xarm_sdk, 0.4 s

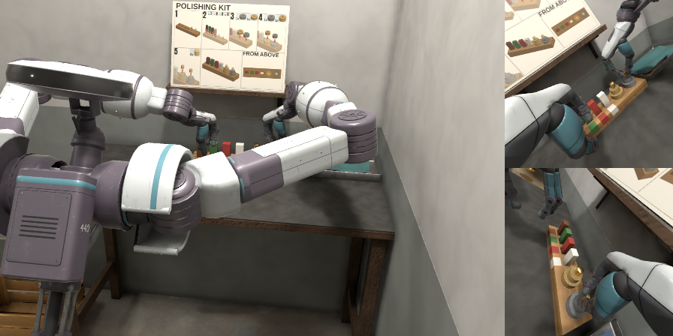R 871 -384 915, 11 -8 -99, 67 74 1, 9, tips 22 43 153, 31 68 154, 6 75 154. L 748 -152 939, 21 -5 -98, -94 25 -21, 38, tips 22 -29 153, 29 -87 155, 5 -87 154. Base. Camera -769 -471 1582, 90 9 -43, 12 -99 3
right.set_servo_cartesian([870.7, -383.7, 915.4, 179.3, 7.6, 137.6])
right.set_gripper_position(61)
right.move_thumb(22.0, 42.6, 152.7)
right.move_index(31.3, 68.3, 154.3)
right.move_middle(6.0, 74.8, 154.1)
left.set_servo_cartesian([748.0, -152.2, 938.8, -167.6, 0.2, -104.9])
left.set_gripper_position(268)
left.move_thumb(21.6, -29.3, 153.1)
left.move_index(29.3, -87.2, 154.8)
left.move_middle(5.4, -87.4, 154.2)
base.move(0.0, 0.0, 0.0)

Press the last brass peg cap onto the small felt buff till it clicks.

right.set_servo_cartesian([870.9, -383.8, 911.2, 179.4, 7.6, 137.6])
right.set_gripper_position(0)
right.move_thumb(25.4, 69.6, 142.6)
right.move_index(28.9, 52.8, 147.5)
right.move_middle(6.4, 63.2, 148.9)
left.set_gripper_position(267)
left.move_thumb(22.1, -28.9, 152.8)
left.move_index(29.3, -87.2, 154.9)
left.move_middle(5.3, -88.0, 154.4)
base.move(0.1, 0.0, 0.0)
